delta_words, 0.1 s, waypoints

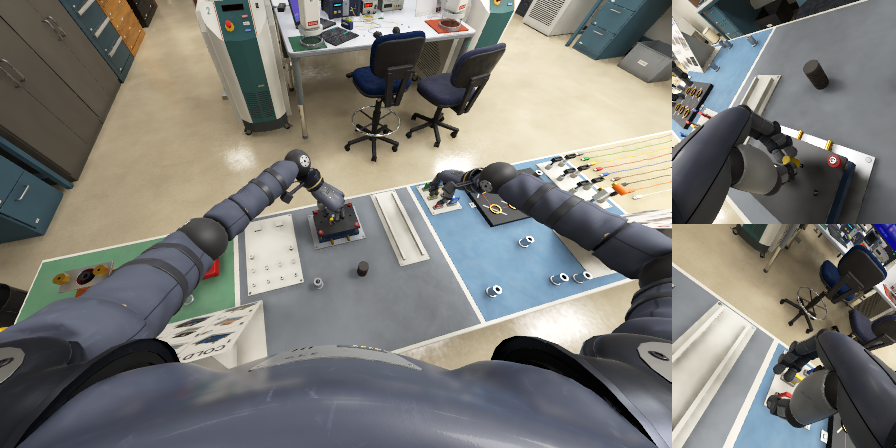R 334 583 459, 0 100 0, -25 0 97, 25, tips 15 27 125, 24 67 126, 6 66 125, -10 40 66, -22 39 60. L -18 636 409, 0 100 0, -91 0 41, 4, tips 15 -38 124, 24 -57 125, 6 -58 125, -10 -42 58, -21 -41 52. Base. Head 0 59. Camera 735, 0 85 52, 100 0 0

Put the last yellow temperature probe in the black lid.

R right 0 open 1t500500500m500500500r500500500l500500500 L down 5 tipaway 0 close 4t500495499i499502499m500502499r501501500l500500500 B500500500 E499498
